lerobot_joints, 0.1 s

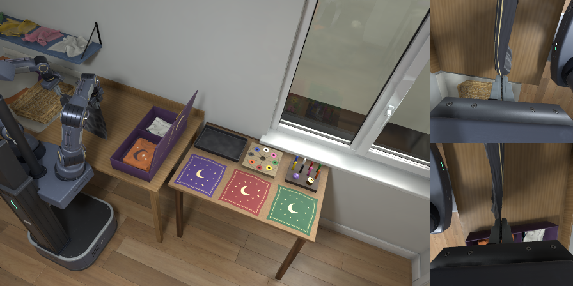R joints -54 1 -30 106 -15 70 -65, 377 -138 334, 17 14 -98, 98 2 17, 2. L joints -23 4 8 105 -24 75 -53, 373 131 333, 17 0 -99, -99 -1 -17, 2. Torso joints 484. Base. Camera -639 -1207 1564, 64 21 -74, 39 -92 7
{"right_j1.pos": -54.0, "right_j2.pos": 1.1, "right_j3.pos": -30.0, "right_j4.pos": 105.5, "right_j5.pos": -15.2, "right_j6.pos": 69.8, "right_j7.pos": -64.6, "right_grip.pos": 2, "left_j1.pos": -22.9, "left_j2.pos": 4.0, "left_j3.pos": 8.2, "left_j4.pos": 104.8, "left_j5.pos": -23.9, "left_j6.pos": 74.5, "left_j7.pos": -52.9, "left_grip.pos": 2, "t1.pos": 484.1, "forward.pos": 0.0, "left.pos": 0.0, "turn_left.pos": 0.0}

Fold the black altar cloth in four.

{"right_j1.pos": -52.8, "right_j2.pos": 2.7, "right_j3.pos": -30.7, "right_j4.pos": 106.8, "right_j5.pos": -14.5, "right_j6.pos": 66.7, "right_j7.pos": -66.0, "right_grip.pos": 0, "left_j1.pos": -22.4, "left_j2.pos": 5.2, "left_j3.pos": 7.8, "left_j4.pos": 106.4, "left_j5.pos": -24.9, "left_j6.pos": 71.5, "left_j7.pos": -51.9, "left_grip.pos": 0, "t1.pos": 484.1, "forward.pos": -0.2, "left.pos": -0.1, "turn_left.pos": 0.0}
